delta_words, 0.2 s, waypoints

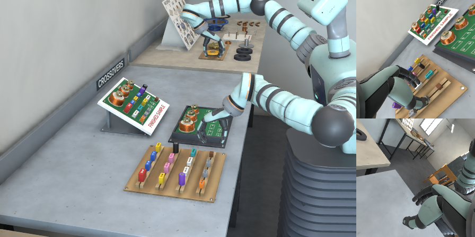R 155 544 1878, 0 100 0, 100 0 -4, 39, tips 12 13 105, 18 65 105, 3 65 105. L 107 599 1175, 0 100 -1, 98 0 -20, 33, tips 13 -14 105, 20 -59 106, 5 -61 105. Base. Camera 1538, 0 41 91, 100 -1 0

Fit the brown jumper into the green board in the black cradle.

R right 0 open 1t500500500i500500500m500501500 L right 1 down 39 away 33 cw 1 close 13t500492499i500503499m500504499 B500501499
